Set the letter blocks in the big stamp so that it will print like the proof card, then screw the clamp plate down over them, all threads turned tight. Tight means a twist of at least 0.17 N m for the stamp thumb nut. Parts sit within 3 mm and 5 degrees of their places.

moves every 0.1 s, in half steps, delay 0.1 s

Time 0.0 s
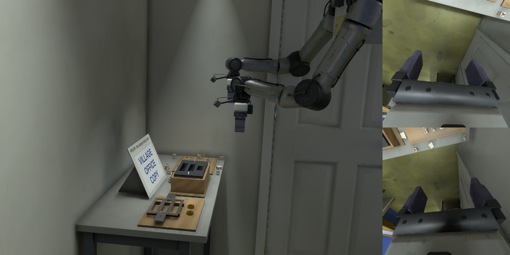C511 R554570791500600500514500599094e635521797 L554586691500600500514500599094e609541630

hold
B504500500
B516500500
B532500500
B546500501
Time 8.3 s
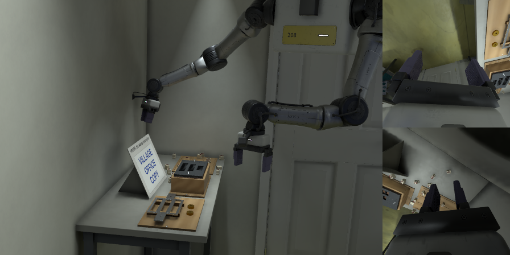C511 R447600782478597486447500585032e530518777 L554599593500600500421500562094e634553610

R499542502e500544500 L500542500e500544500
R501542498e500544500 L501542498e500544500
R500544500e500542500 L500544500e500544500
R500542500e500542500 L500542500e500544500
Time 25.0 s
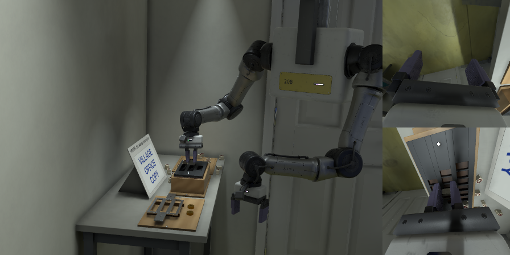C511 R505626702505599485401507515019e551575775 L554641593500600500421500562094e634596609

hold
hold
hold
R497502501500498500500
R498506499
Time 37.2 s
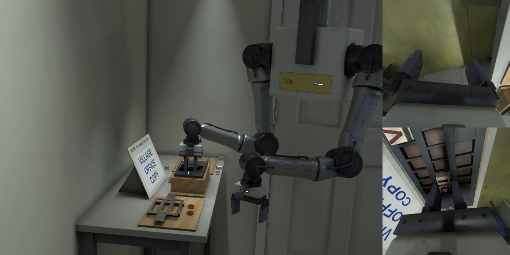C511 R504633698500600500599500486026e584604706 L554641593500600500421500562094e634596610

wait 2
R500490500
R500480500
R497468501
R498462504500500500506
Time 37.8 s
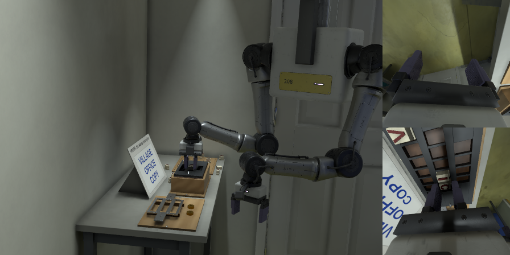C511 R504630698500600500599500487026e583604706 L554641593500600500421500562094e634596610

R501470516500504500500
R504484536500508500500
R508496567500516500500
R510500595500522500500e509500539
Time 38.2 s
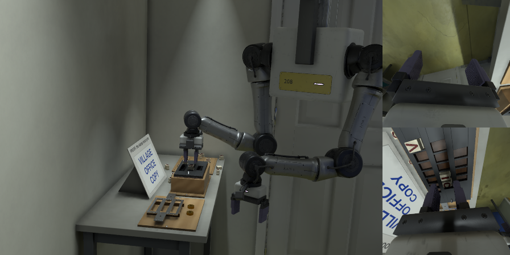C511 R505625703500600500598500483032e582604706 L554641593500600500421500562094e634596610

R512500616500528500500e509500548
R513500628500530500500e506498546
R516500632500532500500e504496545
R514500631500532500500e498496548
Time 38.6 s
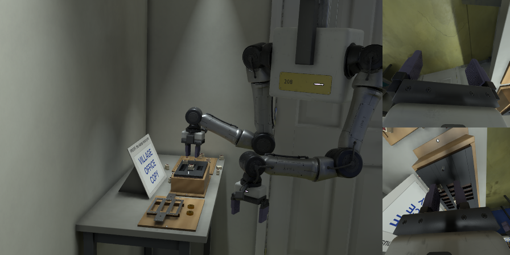C511 R507625727500600499593500463032e584604715 L554641593500600500421500562094e634596609

R514502631503532499500
R514508631503532499500
R514524622500530500500
R512540612500526500500
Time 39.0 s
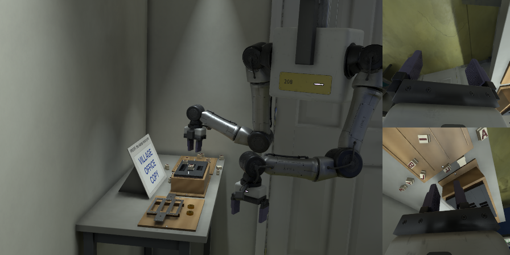C511 R509626754500600500582500443032e582603724 L554641593500600500421500562094e634596609

R509556583502520501500
R506562555502514501500
R505552525
R501532507
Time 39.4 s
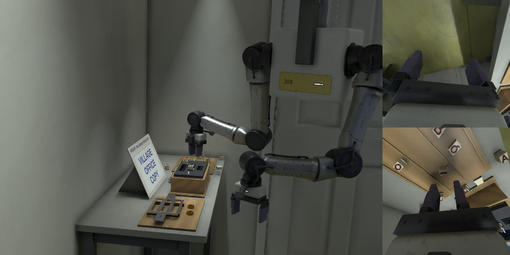C511 R510637770500600499574500432032e580602729 L554641593500600500421500562094e634596609

R500514500
R499506497
hold
hold
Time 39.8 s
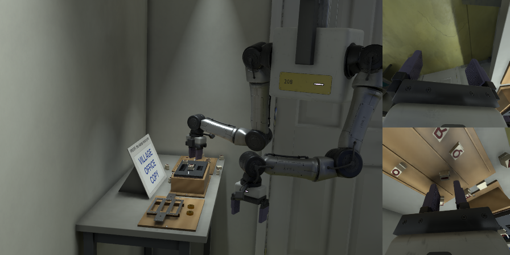C511 R510640770500600500574500432032e581602729 L554641593500600500421500562094e634596610

R499508502500504500500e503498504
R500518504500506500500
R501526503
R502530501500502500500
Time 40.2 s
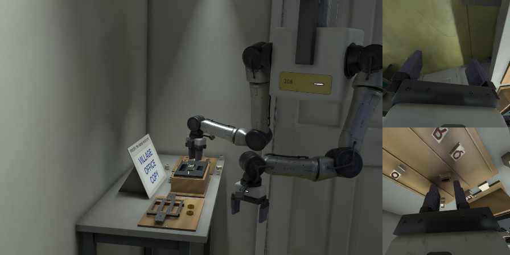C511 R510643771500600500572500431032e581602730 L554641593500600500421500562094e634596609

R500528500
R500524500
R500516500
R500510500
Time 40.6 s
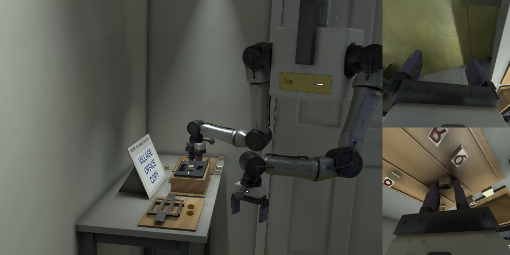C511 R510648771500600500572500430032e580602729 L554641593500600500421500562094e634596610

R500504500
hold
R500500500500500500468
hold
hold
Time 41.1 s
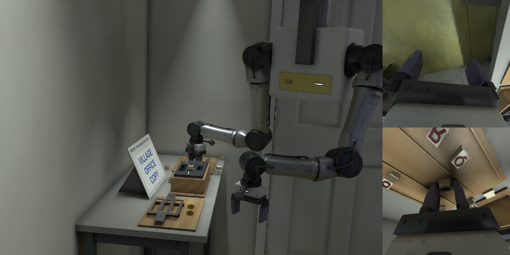C511 R510649771500600500572500430031e580602729 L554641593500600500421500562094e634596610

hold
hold
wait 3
R500492500
R500482500
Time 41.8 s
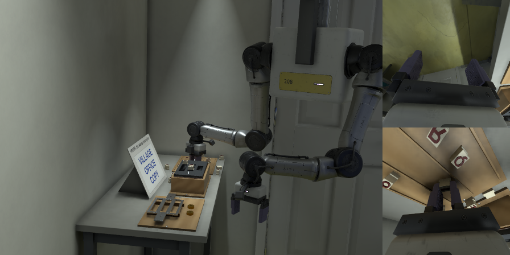C511 R510649771500600500572500430019e580602729 L554641593500600500421500562094e634596610

R498464495500498500500
R496448487501496498500
R492430467502490496500
R485420445500482496500
